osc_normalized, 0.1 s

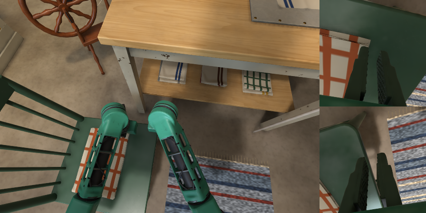R 395 16 539, 0 0 -100, 1 -100 0, 16. L 380 181 500, 0 0 -100, 0 -100 0, 15. Base. Camera 255 8 1224, 36 5 -93, 15 -99 0

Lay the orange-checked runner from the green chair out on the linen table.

[0.000, 0.000, 0.000, 0.000, 0.000, 0.000, 0.70, -0.015, 0.017, -0.022, 0.000, 0.000, 0.000, 0.71, 0.000, 0.000, 0.000]
